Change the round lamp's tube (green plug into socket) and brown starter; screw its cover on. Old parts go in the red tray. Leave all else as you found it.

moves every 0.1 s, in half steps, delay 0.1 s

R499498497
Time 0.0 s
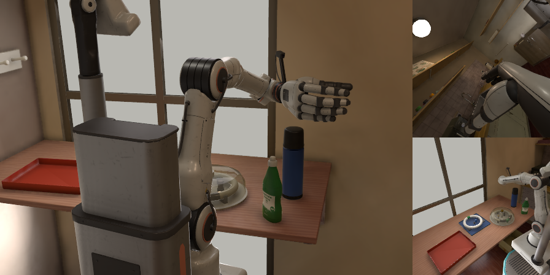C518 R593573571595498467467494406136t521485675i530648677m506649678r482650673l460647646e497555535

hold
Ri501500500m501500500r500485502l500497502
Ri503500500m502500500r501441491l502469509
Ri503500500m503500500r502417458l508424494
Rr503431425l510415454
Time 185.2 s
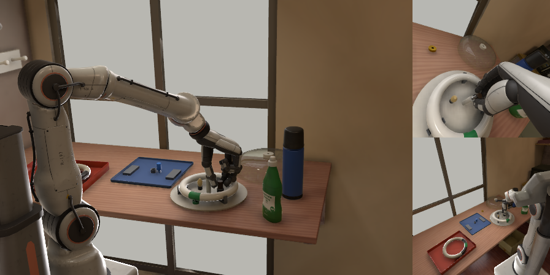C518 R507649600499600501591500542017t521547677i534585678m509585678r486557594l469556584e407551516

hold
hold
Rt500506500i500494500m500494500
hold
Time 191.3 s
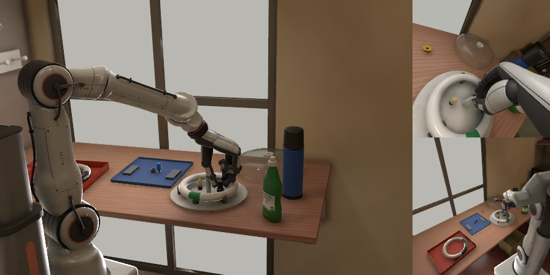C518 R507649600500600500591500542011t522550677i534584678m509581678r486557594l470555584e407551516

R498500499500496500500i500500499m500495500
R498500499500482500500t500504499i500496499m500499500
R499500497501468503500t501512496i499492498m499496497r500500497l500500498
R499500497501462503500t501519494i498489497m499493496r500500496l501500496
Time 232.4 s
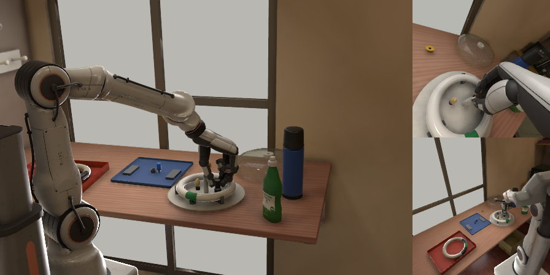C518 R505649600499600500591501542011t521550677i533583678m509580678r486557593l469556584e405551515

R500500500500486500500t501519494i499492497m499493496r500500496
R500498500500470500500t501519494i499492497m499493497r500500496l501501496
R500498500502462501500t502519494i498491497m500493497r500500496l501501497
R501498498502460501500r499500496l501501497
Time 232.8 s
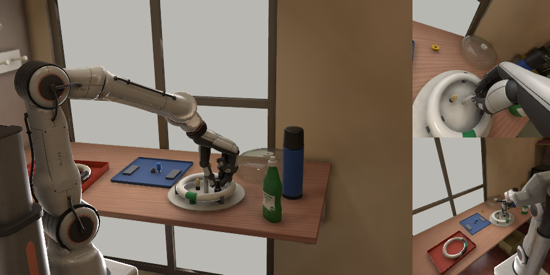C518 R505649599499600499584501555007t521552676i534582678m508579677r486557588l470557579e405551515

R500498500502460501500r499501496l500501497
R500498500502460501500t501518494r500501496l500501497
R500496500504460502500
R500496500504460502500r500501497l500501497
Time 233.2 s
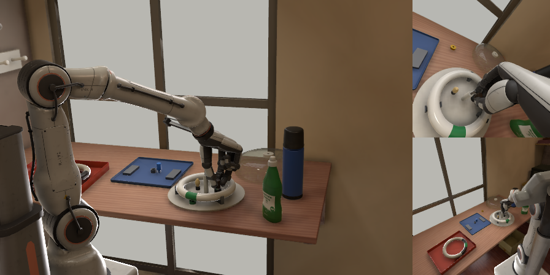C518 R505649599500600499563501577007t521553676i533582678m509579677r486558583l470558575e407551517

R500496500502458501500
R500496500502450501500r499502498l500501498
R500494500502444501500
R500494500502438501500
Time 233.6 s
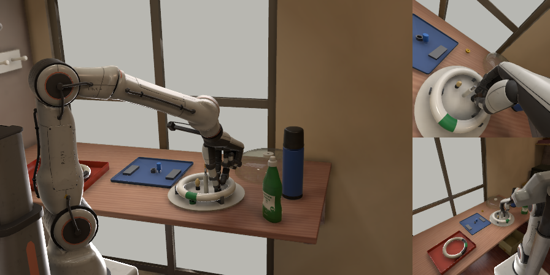C518 R505649599500600500533500594007t521553676i533582678m509579677r486559580l469559573e414551521

R500492500501432503500r500502499
R500492500501428503500
R500492500503450503500
hold
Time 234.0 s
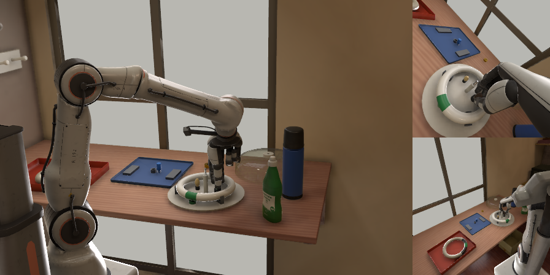C518 R506649599501600500484500599007t521553676i533583678m509579678r486561580l469560572e427553526

hold
hold
R498498499500500500500
hold
hold
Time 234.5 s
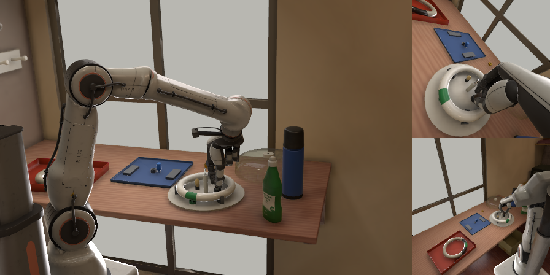C518 R506649599500600501480499598007t521553676i533583678m509579677r486561580l469560572e428554527

hold
R498498499
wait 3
R498496499t501513495i499492497m500495497
R499494497500502500500t500505499i500497499m500498499
Rt500499500i500501500m500501500
R498496499500506500500t500499500i499501500m500501500
R498498499498534499500t500498500i499502500m500502500
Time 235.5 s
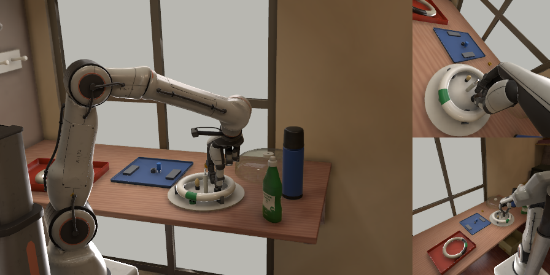C518 R506649599500600501482499598010t521551677i534584678m509581678r486561580l469560572e427553526

R496500500498564499500t500498500i500502500m500502500
R496500498499570497500t500498500i500503500m500502500
R498500499499562497500i500501500r501500500l499500500
R498500499499558497500i500499500
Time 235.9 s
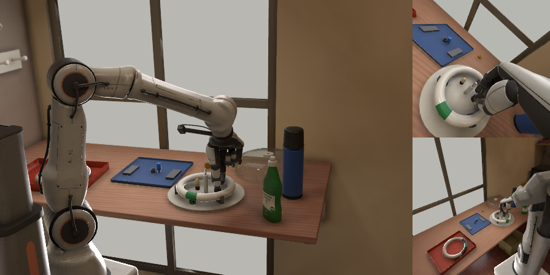C518 R505649599499600500524500597015t521549677i533587678m509583678r486561580l469560572e415551521

R498500499499552497500m500502500r500500504l499500503
R498498499499546497500r499499506l502497507
R498500499497542497500t500499500m500502500r499498505l503495506
R499500497497540497500r500497508l502498506
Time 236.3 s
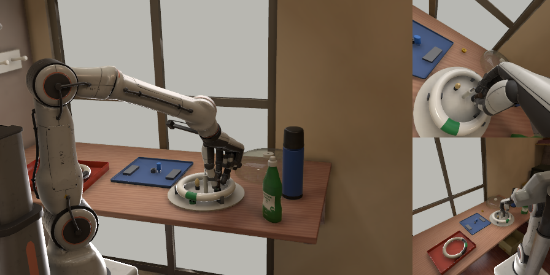C518 R505649599498600500558501581015t521549676i533585678m509585678r486560585l469557577e407551517

R500498500499538497500r500498506l500501504
R500500500499540497500r500500503l500501504
R500500500499540497500r500500503
R500498500496540498500
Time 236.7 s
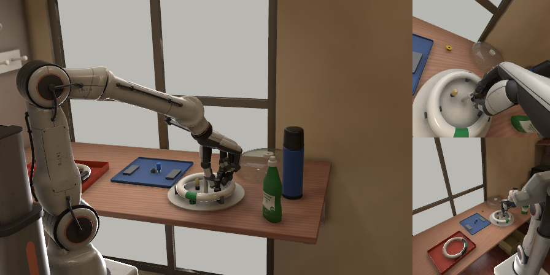C518 R505649600499600501580501560016t521548676i533585678m509585678r486558591l469557583e405551515

R500500500496538498500l501499501
R502500501499526497500r500499501
hold
hold
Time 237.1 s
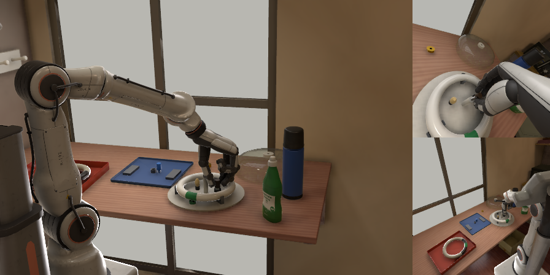C518 R505649600499600501591500541016t521548676i533585678m509585678r486557593l470556584e405551515

hold
Rt501504500i500495500m500496500
Rt501505500m500495500
R501498498500498500500t501500500i500494500m500495500
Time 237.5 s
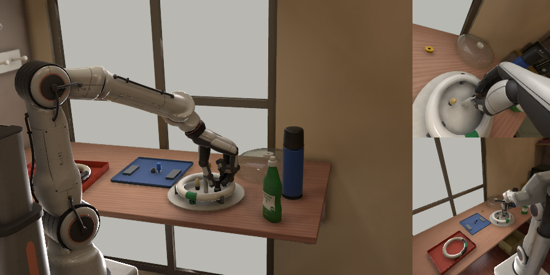C518 R505649600500600500591500541012t521549677i534582679m509582678r486557593l470555584e405551515

Rt500499500i500499500m500495500
R500500500500498500500i500499499m500495500
R498500499500496500500m500495500
R498500499499482502500t500505499i499496499m500499499
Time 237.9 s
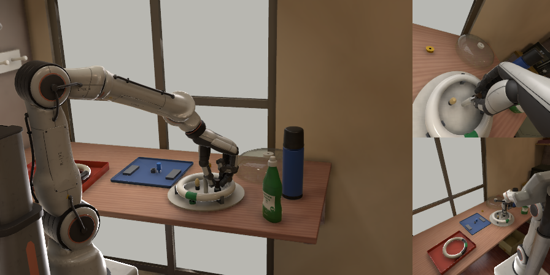C518 R505649600500600500590500543011t521548677i534582678m509577678r486557593l470555584e405551515

R498500499499468502500t501511497i499493498m500497498r499500497l500500498
R498500499502462501500t501517495i498490497m499494496r500500496l500500496
R499498497502460501500t502520494i498488496m499491496r500500496l501501496
R499498497502460501500r500500496l501501496
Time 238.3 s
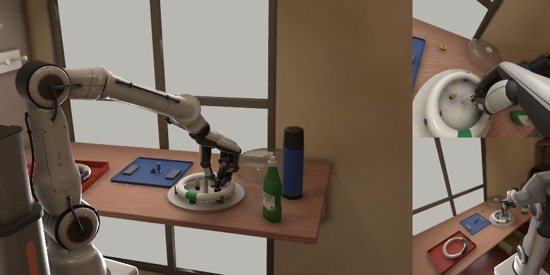C518 R505649600500600499576501565006t521551676i534581678m508576677r486557590l470556581e405551515

R498496499502460501500t502518494i497487496r500500496l501501496
R498496499502460501500r500501496
R500496500502458501500i497486495r500501496l500501497
R498496499502456501500r499501496l500501497
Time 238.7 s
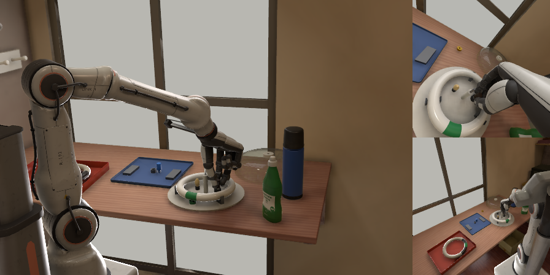C518 R505649599500600499553501585005t521552676i534582679m508575677r486558585l470557576e409551518

R498496499504450502500
R498494499503442503500r499501497l500501497
R500494500501436503500
R500492500501428503500
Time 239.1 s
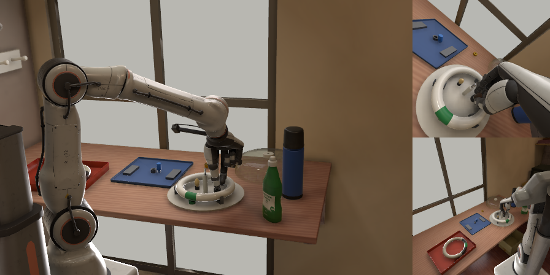C518 R505649599501600500513500599005t521552676i535581679m508575677r486558581l469559573e418552523

R501492498503430503500m500494497r500502499l500501499
R501496498501458503500
R501500498499486502500
Rr500502499
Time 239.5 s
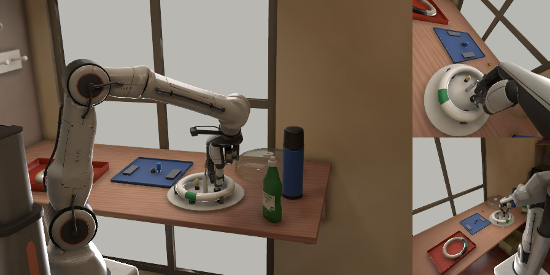C518 R506648599501600500480500598005t521552676i535581679m509575677r486560580l469560572e427553526

Rt502512496i497489496m500497498
hold
Rm500497499
R500498500
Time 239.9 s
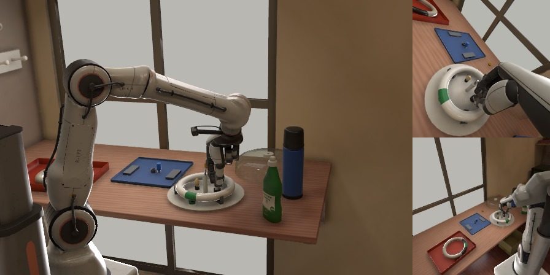C518 R506648599500600500480500598006t521551676i534581678m509575677r486561579l469560572e427553527

R500494500
R498490499
R498490499
hold
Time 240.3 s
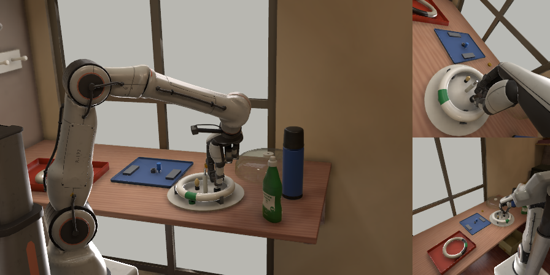C518 R505647599500600500480500598006t521551676i534581678m509575677r486561579l469560572e427553526

hold
R501486498
R501470498
R500454500
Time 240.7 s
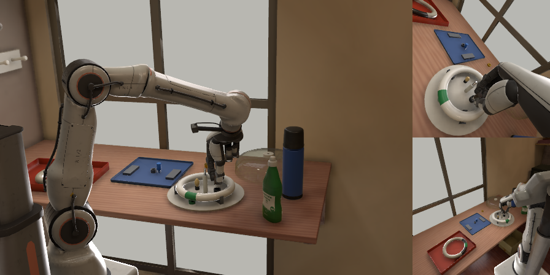C518 R506643599500600500480500598006t521551676i534581678m509575677r486561579l469560572e426553526

R497444501
R496426500
R488414502502500501500
R471428507510498508500t503514496i497488496
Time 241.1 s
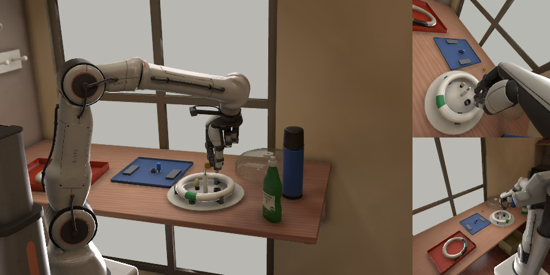C518 R504628600500600501480499598006t521551676i534581678m509575677r486561579l469560572e423552525

R452456512519494517500t503516495i497487495m500496498
R436482514525492523500t503518494i497486495m500495498
R423496518529492525500t503519494i497485495
R415502521531492526500
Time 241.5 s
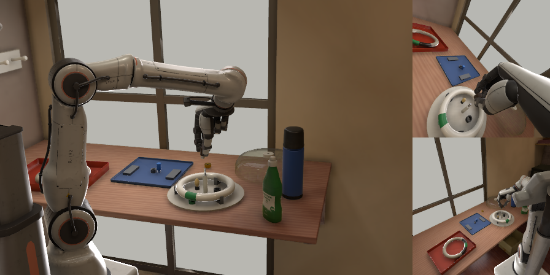C518 R491622604487598517477480595005t521551676i535580679m509575677r486561579l469560572e418552522

R414502521531492524500
R408504523529492523500
R403504525530490521500
R400504528527490520500
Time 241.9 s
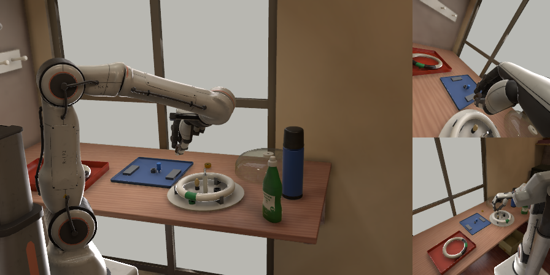C518 R470623610470588537475456586005t521551676i535580679m509575678r486561579l469560572e412551520

R398504527524492516500
R398504527521492513500
R395502528518490508500
R395502530514490504500t505519494i496485494
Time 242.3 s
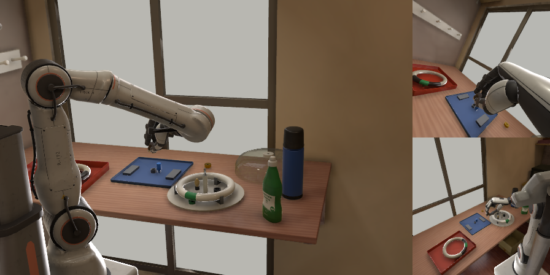C518 R448623617461579547474441577005t521551676i535580679m509575678r486561579l469560572e405551516

R397502529508492501500
R395500530503492497500
R396500531501492492500
R394500532496492488500
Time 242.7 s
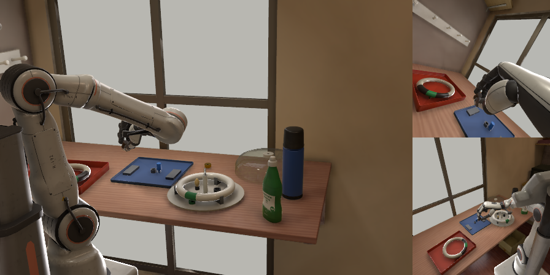C518 R425623624460579547467440573005t521551676i535580679m509575677r486561579l469560572e397553507

R396500533492492484500
R396498533488490482500
R398496532485492479500
R401496530481492477500
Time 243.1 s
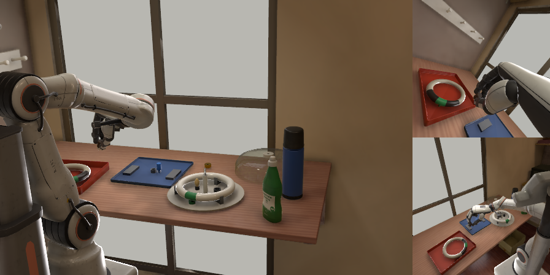C518 R403623631469588535455454576005t521551676i535580679m509575677r486561579l469560572e399554497

R403494531480492475500
R406496533480492475500
R406494533478492476500
R411496532477492477500
